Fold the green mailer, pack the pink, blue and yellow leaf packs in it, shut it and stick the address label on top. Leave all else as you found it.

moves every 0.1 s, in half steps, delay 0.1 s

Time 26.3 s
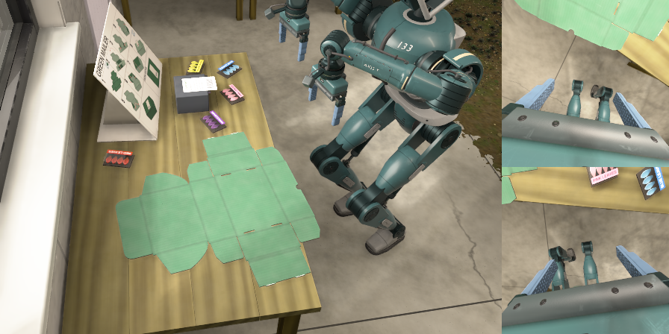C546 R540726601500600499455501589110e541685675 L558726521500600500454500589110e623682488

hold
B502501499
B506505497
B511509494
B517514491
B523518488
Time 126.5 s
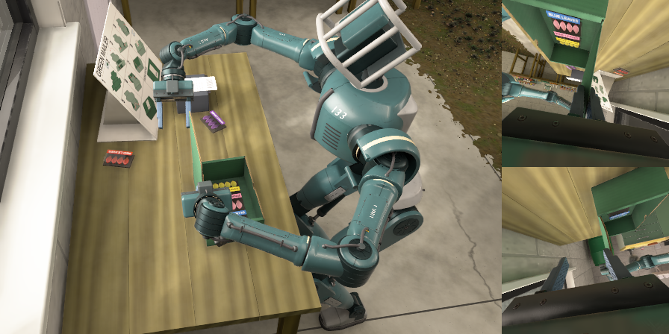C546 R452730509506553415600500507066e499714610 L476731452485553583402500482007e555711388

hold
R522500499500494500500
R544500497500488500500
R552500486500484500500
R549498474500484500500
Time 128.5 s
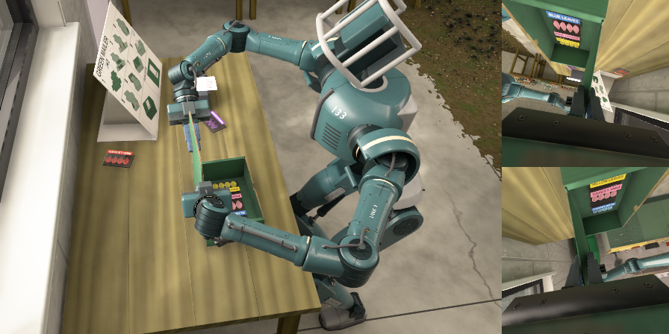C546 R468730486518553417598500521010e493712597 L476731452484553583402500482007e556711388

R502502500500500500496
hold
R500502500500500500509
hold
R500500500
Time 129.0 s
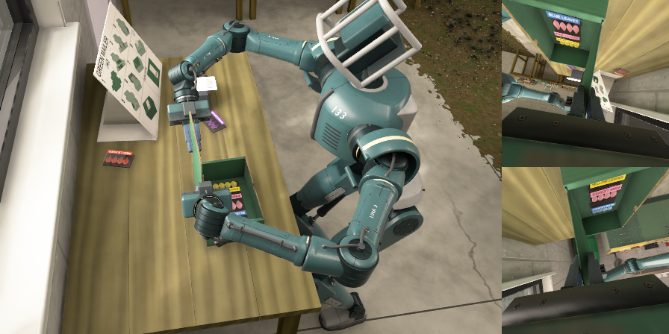C546 R468730486519553417598500522016e493712597 L476731452485553583402500482007e555711388

hold
R500500502500502500514
R500498508
R502496514500500500519
R501488530
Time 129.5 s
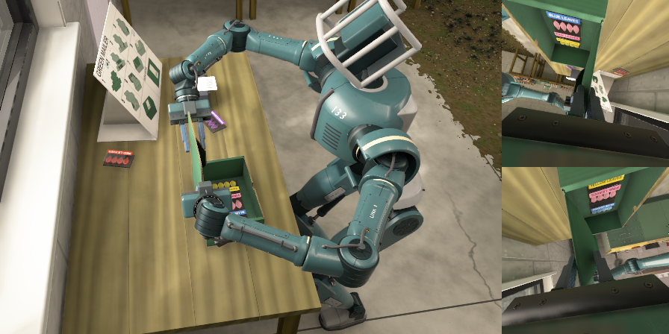C546 R468730487518553417598500521036e494712597 L475731452484553583402500481007e556711388

R499480546500500500516
R494468564
R494466572
R498476550
hold
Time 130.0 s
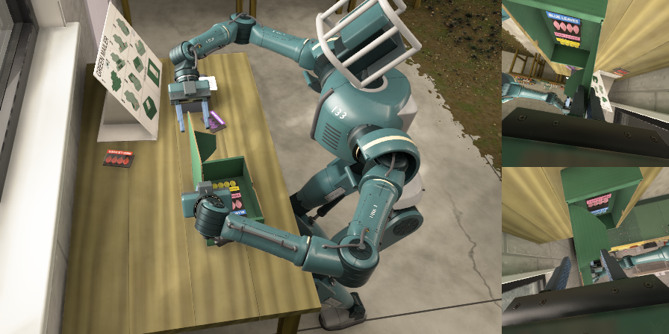C546 R467723502518553417598500521056e498711607 L475731452484553583402500481007e556711388

hold
hold
hold
hold
R504492506510502506500 L506500502498500506500
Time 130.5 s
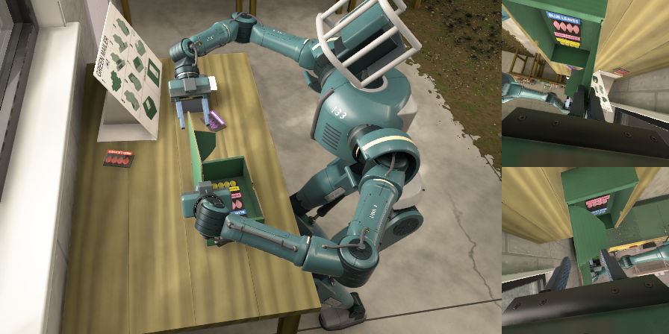C546 R468723502518553417598500521056e499711608 L475731452484553583402500481007e556711388

R510486510522504511503 L514502504497500516500
R516482511530504513500 L524504503495500526500
R518482511532504513504 L530506505493500532500
R516482513532504513500e508440486 L532510505491500536500
R516482513532504515500e509440484 L532512505491502536500
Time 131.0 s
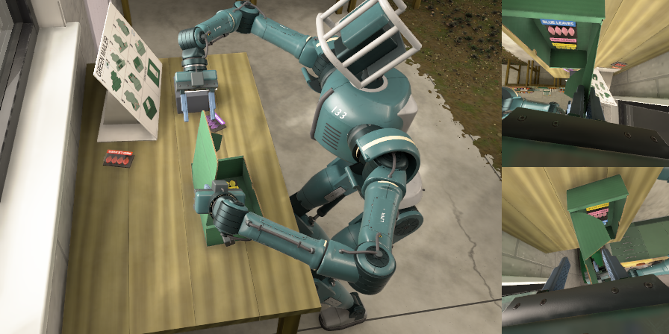C546 R471719505509572431598505518061e500701607 L481732453473552581404478482007e564713385

R514482512532504515500e509444480 L532514505491502536500
R516484507532504515503 L530518505491500536500
R522486493530504515500 L530520505489500536500
R529490477528504515500 L528524505489502536500
R535498457527504517500 L526526505491502536500
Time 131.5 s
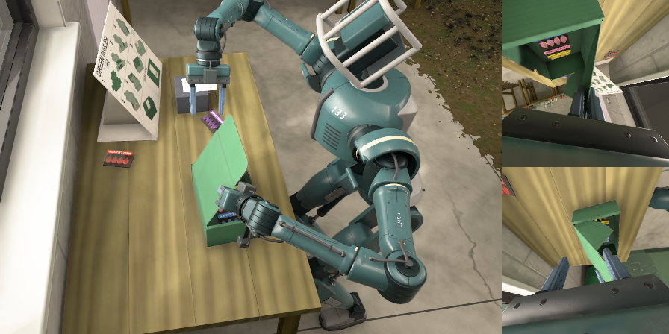C546 R476715506496589455598514517064e502686601 L489736455455546576418445485007e579716382

R540502441525502519500 L524526503491500534500
R542504433523502521500 L518524501493500526500
R544502429521504521500 L514518500495500518500
R544504427521504521500e525448397 L508514500496500510500
R544506429523502519500e533454393 L504510498496500504500
